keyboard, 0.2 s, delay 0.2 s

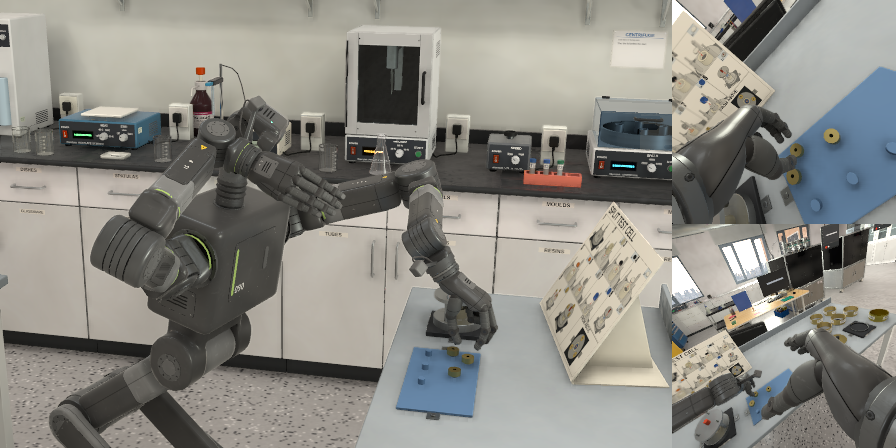R -17 446 1649, 76 58 30, 45 -12 -88, 96, tips 15 -12 123, 21 106 124, 4 106 125, -13 107 122, -28 104 102. L 276 763 1707, 0 100 0, -93 0 37, 27, tips 15 -26 124, 24 -68 125, 6 -68 125, -10 -40 66, -21 -39 60. Base. Camera 819, 0 29 96, 100 -1 0

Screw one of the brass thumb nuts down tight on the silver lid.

L> f7 s1
